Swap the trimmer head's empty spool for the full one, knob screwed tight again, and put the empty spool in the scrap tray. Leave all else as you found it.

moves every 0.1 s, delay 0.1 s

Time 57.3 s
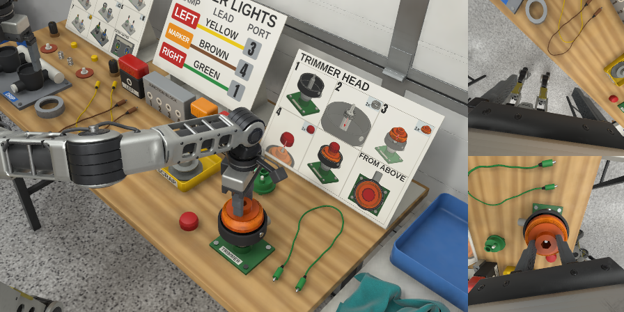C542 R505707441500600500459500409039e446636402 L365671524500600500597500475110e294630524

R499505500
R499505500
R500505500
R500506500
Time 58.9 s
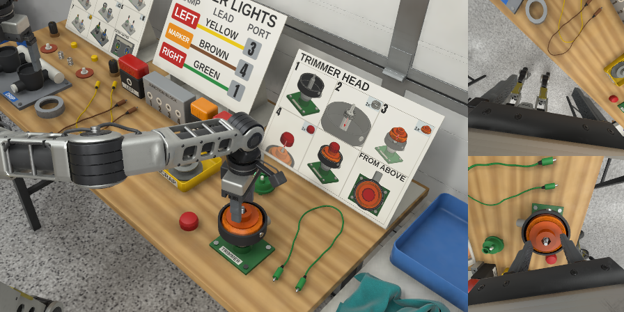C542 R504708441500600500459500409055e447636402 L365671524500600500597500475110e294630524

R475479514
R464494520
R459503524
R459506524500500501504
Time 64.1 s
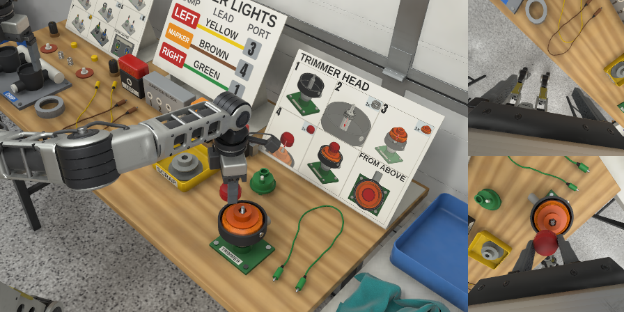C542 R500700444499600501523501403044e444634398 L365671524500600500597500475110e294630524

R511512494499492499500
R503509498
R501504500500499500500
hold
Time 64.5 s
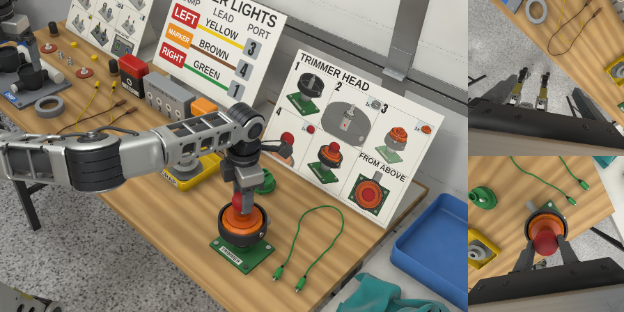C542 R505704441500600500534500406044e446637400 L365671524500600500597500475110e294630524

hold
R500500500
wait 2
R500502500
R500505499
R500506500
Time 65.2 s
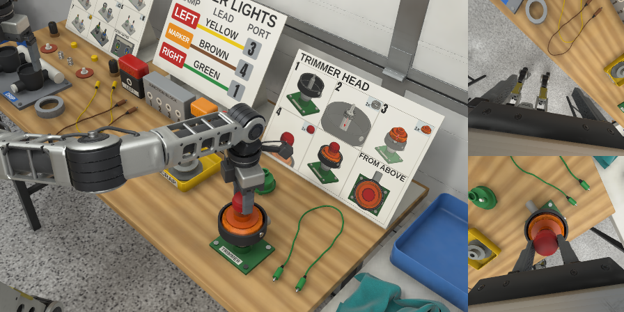C542 R505704441500600500534500406044e446638401 L365671524500600500597500475110e294630524

R500505500
R500505500
R500505500
R500503500
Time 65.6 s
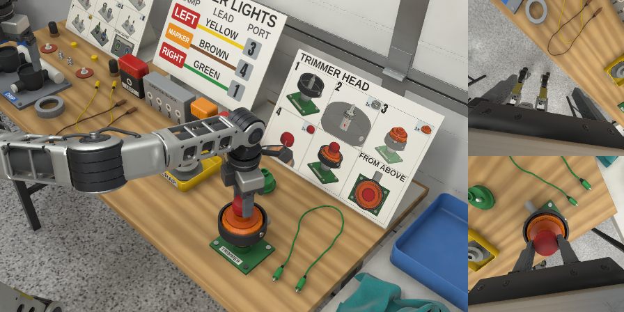C542 R505707441500600500534500406044e447638401 L365671524500600500597500475110e294630524

hold
hold
R500502500500524500500
R500502500500549500500
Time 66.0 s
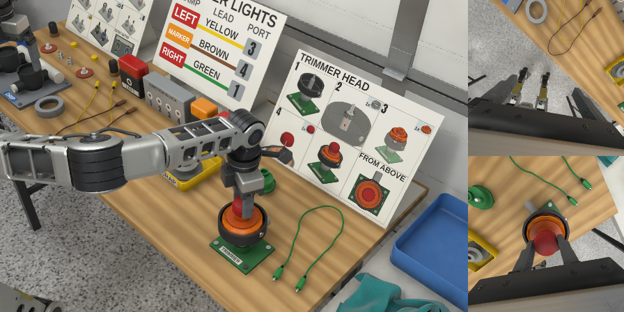C542 R505707441500600500530500405044e447638401 L365671524500600500597500475110e294630524

R500502500500557500500
R500502500500558500500
R500502500500559500500
R500502500500559500500
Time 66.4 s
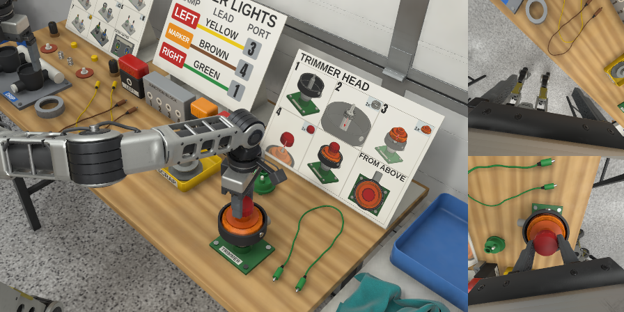C542 R505707441500600500447500415044e447636402 L365671524500600500597500475110e294630524

R500502500500558500500e499496502
R500501500500558500500
R500501500499559500500
R500501500499559500500
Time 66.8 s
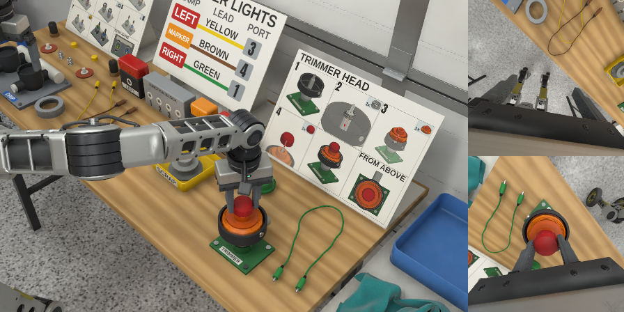C542 R505707441500600500401500487044e446634403 L365671524500600500597500475110e294630524

R500501499500558500500
R500501499500557500500
R500501500499557500500
R499501500500558500500
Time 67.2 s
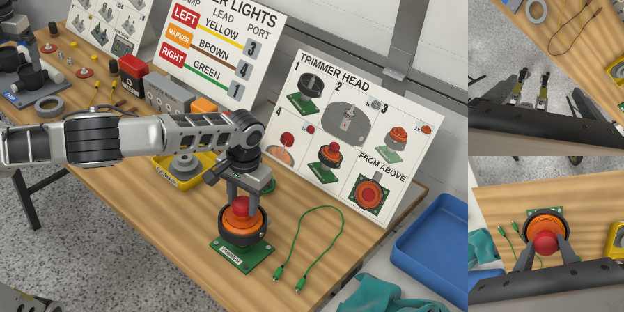C542 R505707441500600500427500568044e446630406 L365671524500600500597500475110e294630524

R499501500500558500500
R499501500500558501500
R499501500500558501500
R499501500500557501500
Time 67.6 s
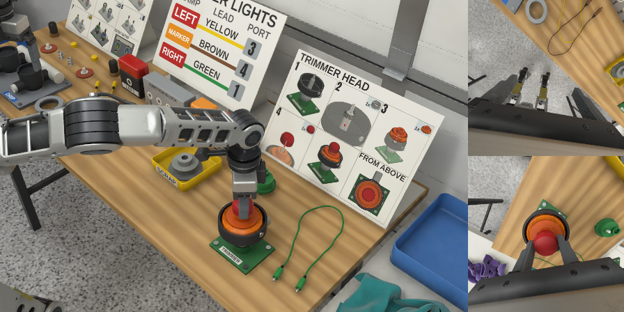C542 R505707441500600500517500598044e445625411 L365671524500600500597500475110e294630524

R499501500500557501500e499493509
R499501500500558500500
R499501500500558500500
R499501500500558501500
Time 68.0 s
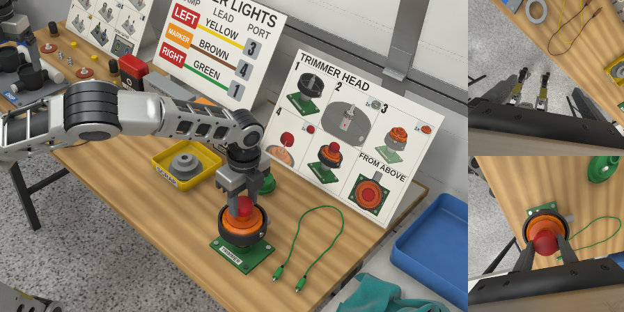C542 R505707441500600500581500559044e445622414 L365671524500600500597500475110e294630524

R500501500500558501500
R500501500500557500500
R500501500500557500500
R500500500500554500500
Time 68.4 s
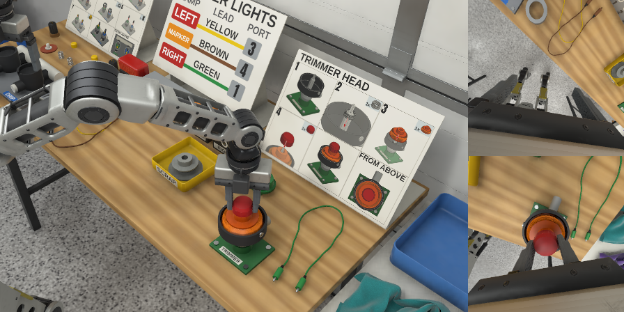C542 R505707441500600500597500475044e444619422 L365671524500600500597500475110e294630524

R500500500500533500500
R500500500500511500500
hold
hold
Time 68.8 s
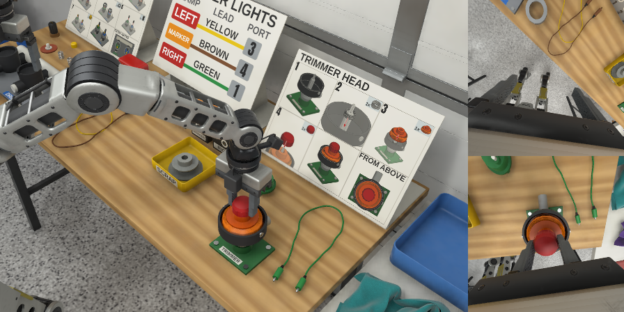C542 R505707441500600500579500439044e444617426 L365671524500600500597500475110e294630524

R500500500500499500514
R500500500500494500512
R500500500500476500500
R500500500500458500500
R500500500500449500500
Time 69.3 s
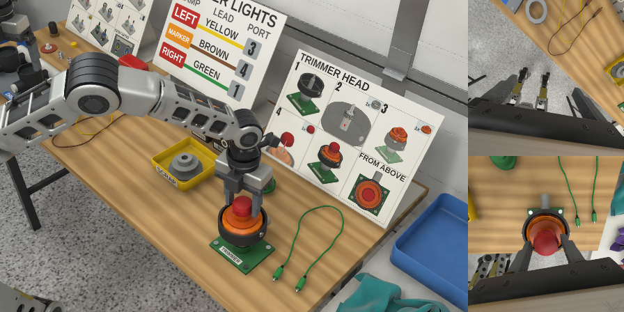C542 R505707441500600500588500453056e444618425 L365671524500600500597500475110e294630524

R500500500500447500500
R500500500500446500500
R500500500500446500500
R500500500500446500500
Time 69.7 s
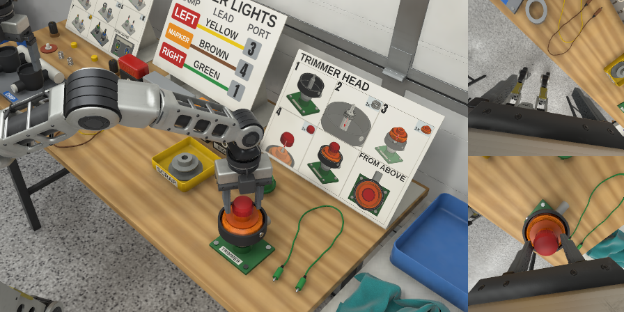C542 R505707441500600500595500530056e444620418 L365671524500600500597500475110e294630524

R500500500500446500500
R500500500500446500500
R500500500500446500500
R500500500500446500500
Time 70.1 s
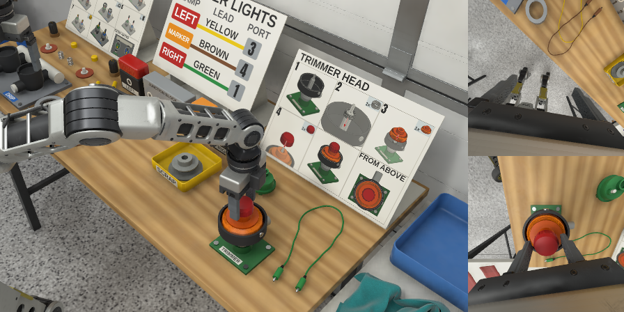C542 R505707441500600500542500591056e445624412 L365671524500600500597500475110e294630524

R500501500500446500500
R500501500500446500500
R500500500500446500500
R500500500500445500500
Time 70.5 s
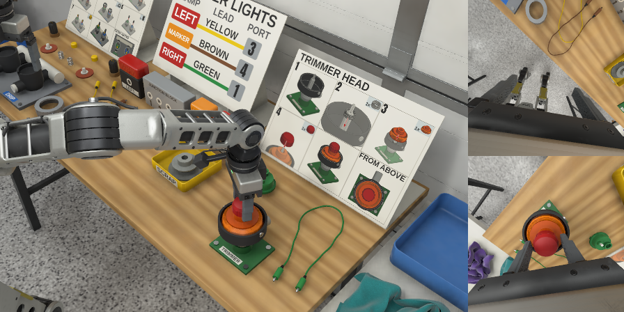C542 R505707441500600500462500592056e446628408 L365671524500600500597500475110e294630524

R500500500500445500500
R500500500500446500500
R500500500500446500500
R500500500500446500500
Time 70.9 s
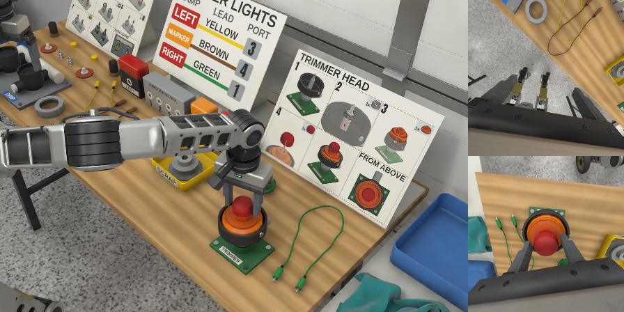C542 R505707441500600500406500534056e446631405 L365671524500600500597500475110e294630524

R500500500500446500500
R500500500500446500500
R500500500500446500500
R500500500500446500500
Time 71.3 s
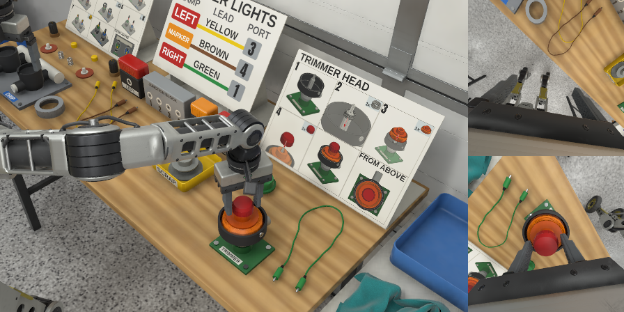C542 R505707441500600500411500454056e446634403 L365671524500600500597500475110e294630524

R500500500500446500500
R500500500500446500500
R500500500500449500500
R500500500499468500500
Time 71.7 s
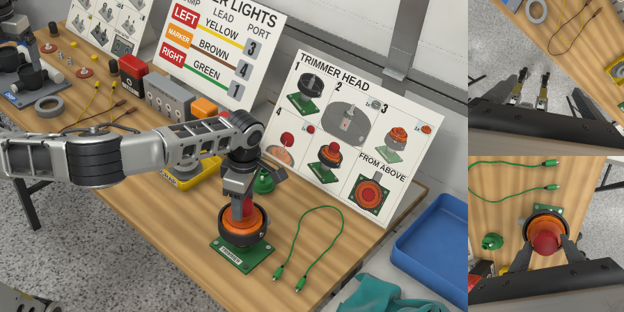C542 R505707441500600500474501404056e446636401 L365671524500600500597500475110e294630524

hold
hold
hold
R500500500500501500460
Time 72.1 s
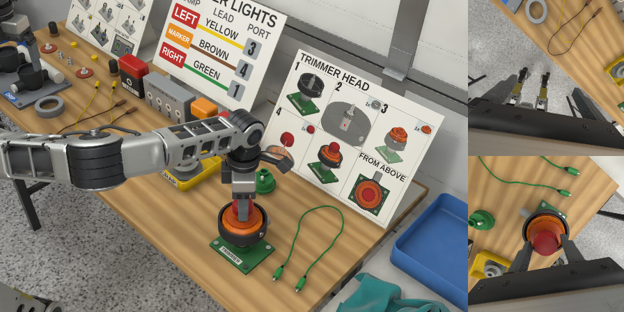C542 R505707441500600500502500400056e447637401 L365671524500600500597500475110e294630524

R500500500500506500460
R500500500500524500460
R500501500501542500490
R500501500500551500490
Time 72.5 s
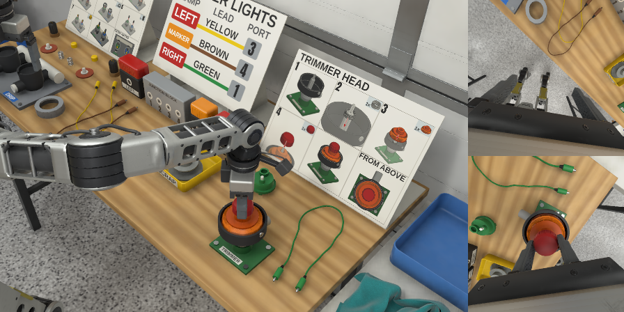C542 R505707441500600500485500401044e447637401 L365671524500600500597500475110e294630524

R500501500500554500490e500498501
R500501500501554500500
R500501500500554500500
R500501500500555500500
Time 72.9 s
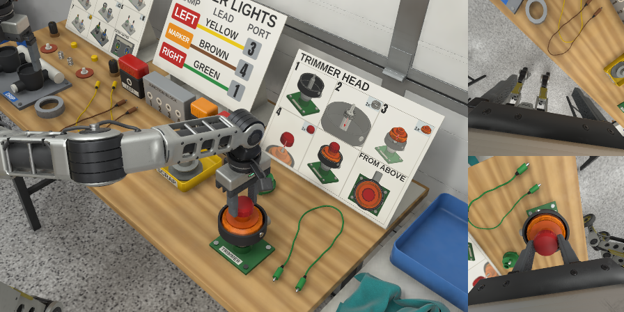C542 R505707441500600500419500441044e447635402 L365671524500600500597500475110e294630524

R500501500500555500500
R500501500500554500500
R500501500500554500500
R500501500500554500500
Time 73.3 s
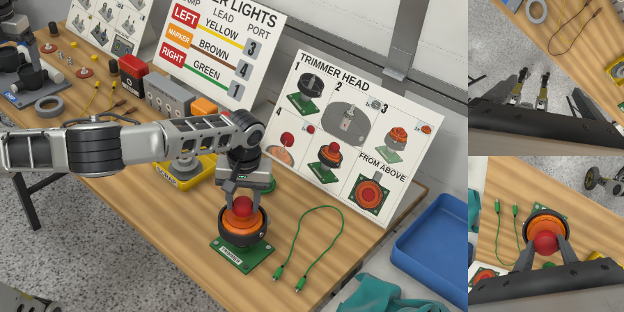C542 R505707441500600500402500520044e446632404 L365671524500600500597500475110e294630524

R500501500500555500500
R500501500500555500500
R500501500500554500500
R500501500500554500500
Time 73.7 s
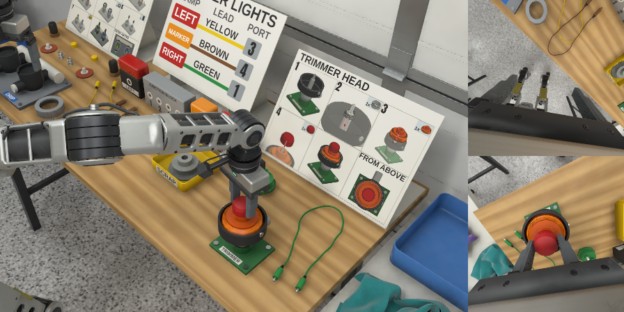C542 R505707441500600500449500586044e446629407 L365671524500600500597500475110e294630524

R499501500500554500500
R499501500499554500500
R499501500499554500500
R500501500500555500500
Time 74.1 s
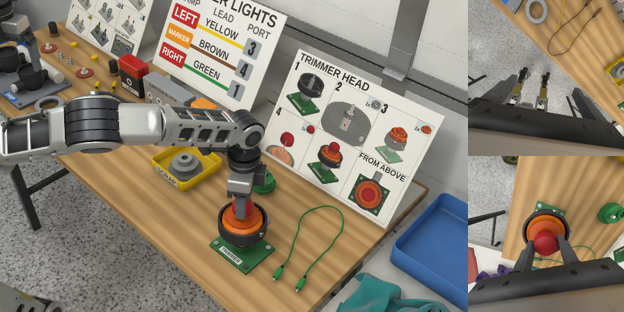C542 R505707441500600500529500596044e445625411 L365671524500600500597500475110e294630524

R500501500500555500500
R500501500500554501500
R500501500500554501500
R500501500500554500500
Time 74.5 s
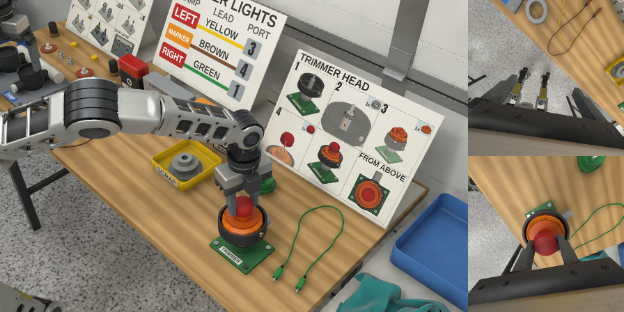C542 R505708441500600500590500543044e445621416 L365671524500600500597500475110e294630524

R500501500500554500500
R500501500500554501500
R500501500500551501500
R500501500500532501500
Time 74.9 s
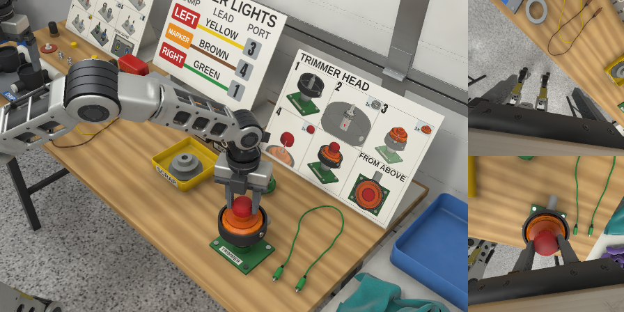C542 R505708441500600500593500463044e444618423 L365671524500600500597500475110e294630524

hold
hold
hold
R500500500500499500514
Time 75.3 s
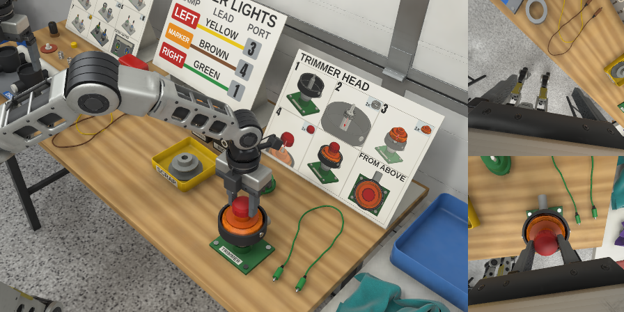C542 R505708441500600500579500438044e444617426 L365671524500600500597500475110e294630524

R500500500500494500512
R500500500500476501500e501505488
R500500500500458501500
R500500500500449500500
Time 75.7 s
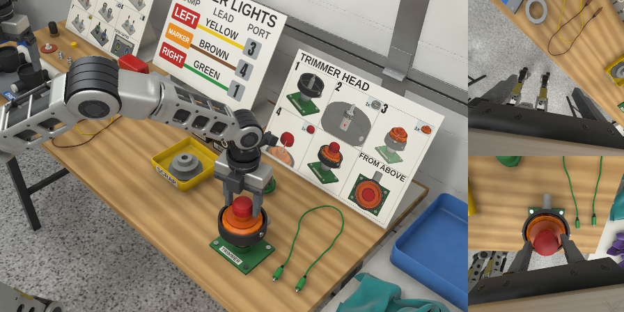C542 R505708441500600500592500460056e444618424 L365671524500600500597500475110e294630524

R500500501500446500500
R500500501500445500500
R500500500500446500500
R500500499500446500500
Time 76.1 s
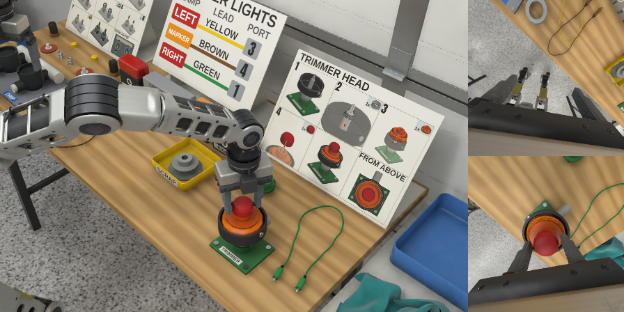C542 R505708441500600500592500540056e445621417 L365671524500600500597500475110e294630524

R500500500500446500500
R500500500500446500500
R500501500500446500500
R500500499500446500500
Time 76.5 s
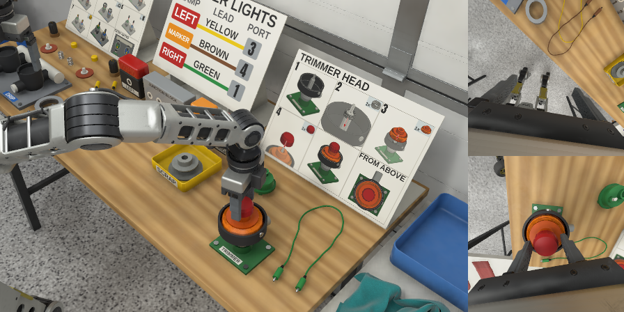C542 R505708441500600500533500594056e445625411 L365671524500600500597500475110e294630524

R500500500500445500500
R500500500500445500500
R500501500500446500500
R500500500500446500500
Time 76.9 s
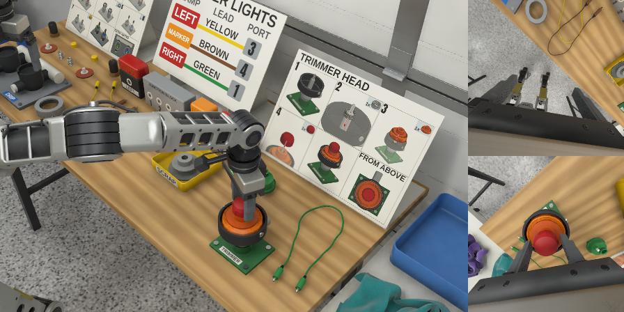C542 R505708441500600500452500588056e446629407 L365671524500600500597500475110e294630524

R500500500500446500500
R500500500500446500500
R500500500500446500500
R500500500500445500500
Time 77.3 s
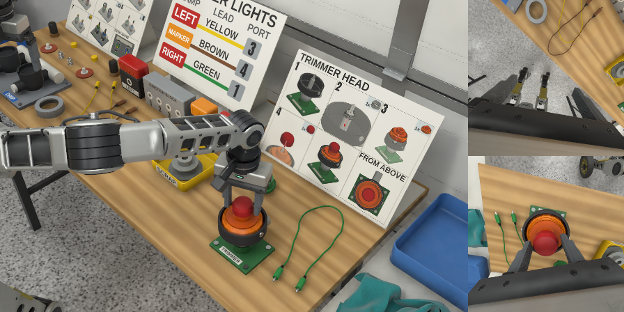C542 R505708441500600500401500514056e446633404 L365671524500600500597500475110e294630524

R500500500500445500500
R500500500500446500500
R500501500500446500500
R500501500500446500500
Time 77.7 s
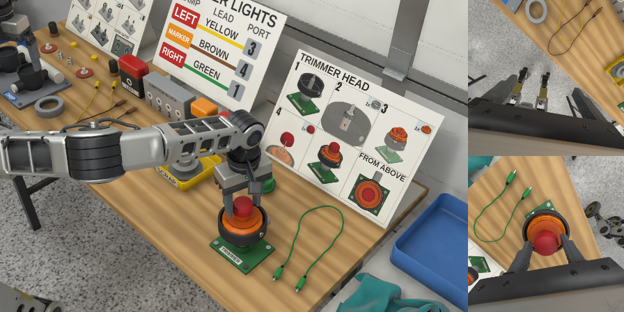C542 R505708441500600500417500445056e446635402 L365671524500600500597500475110e294630524

R500500500500446500500
R500499500500445500500
R500500500500449500500
R500500500499469500500
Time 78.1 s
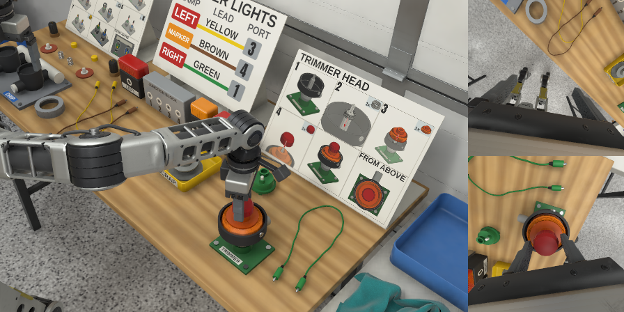C542 R505708441500600501484501401056e447637401 L365671524500600500597500475110e294630524

R500500500499489500500
hold
hold
R500500500500502500460
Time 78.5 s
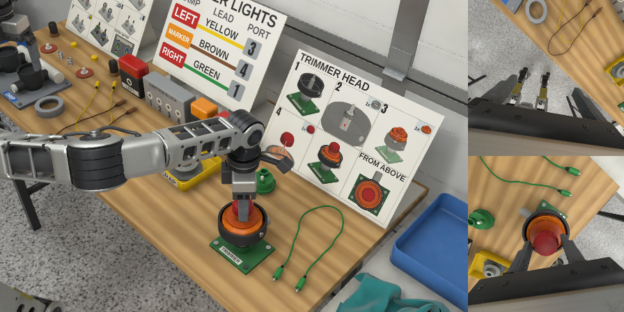C542 R505708441500600500503500400056e447638401 L365671524500600500597500475110e294630524

R500500500500506500460
R500500500500524500460
R500500500500542500490
R500500500500551500490
